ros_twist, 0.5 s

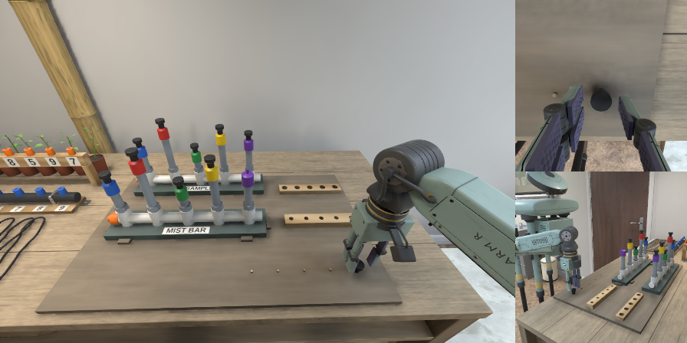R 513 -225 57, 0 0 -100, 3 -100 0, 39. Base. Head 0 35. Camera 244 0 481, 82 0 -58, 0 -100 0

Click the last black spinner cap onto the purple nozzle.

twist: {linear: {x: 0.000, y: 0.000, z: -0.038}, angular: {x: 0.00, y: 0.00, z: 0.00}}
gripper: {position: 0.039}
cmd_vel: {linear: {x: 0.000, y: 0.000}, angular: {z: 0.000}}
head: {pan: 0.00, tilt: 0.00}
